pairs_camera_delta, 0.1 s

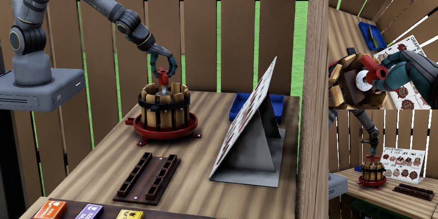R -3 -119 1613, 6 93 35, 97 -13 19, 29, tips 13 19 104, 20 60 105, 5 60 105. Base. Camera 670, -4 -94 -35

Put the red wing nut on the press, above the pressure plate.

position x=+1 y=+15 z=+6 rotation rx=+0.0 ry=+0.1 rz=+0.0 grip=-15 thumb thumb_x=+1 thumb_y=+16 thumb_z=-4 index index_x=-1 index_y=-9 index_z=-2 middle middle_x=+0 middle_y=-7 middle_z=-2 | base forward=+0 left=+0 turn_left=+0.0
